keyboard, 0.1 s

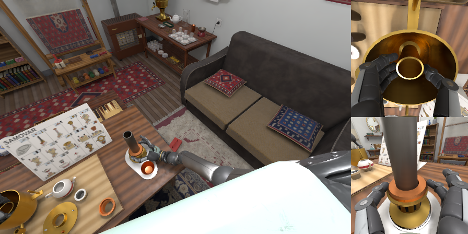R -233 795 360, -95 8 29, 29 0 96, 82, tips 0 -55 145, 23 77 145, 0 45 146, -23 78 146. L -772 760 52, 1 100 1, -62 0 79, 54, tips 0 38 146, 23 -33 147, 0 -34 147, -23 -32 147. Base. Head -19 53. Camera 877, 0 79 61, 100 0 0

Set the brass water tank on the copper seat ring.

R> z10 thumb 0 -5 0 index 0 5 -2 middle 0 5 0 ring 0 5 -3 L> x14 index 0 2 0 ring 0 2 0
